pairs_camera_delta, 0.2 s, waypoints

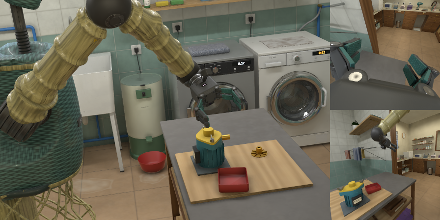R 185 10 1453, 46 61 -64, -87 47 -18, 112. Camera 934, -9 -93 -36

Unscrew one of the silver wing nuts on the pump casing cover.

position x=+7 y=+16 z=+55 rotation rx=+7.9 ry=-5.5 rz=+0.9
